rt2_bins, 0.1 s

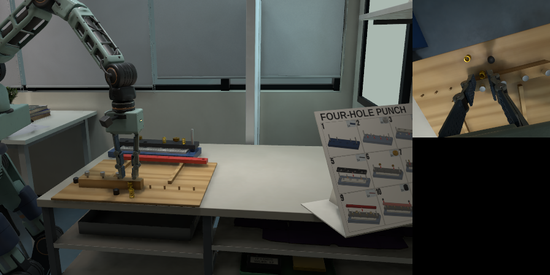R 523 -255 72, 0 0 -100, -97 23 0, 28. Base. Camera 684 -1317 439, 6 97 -25, 100 -7 -2

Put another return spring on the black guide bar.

0 128 128 125 129 128 127 203 128 128 128
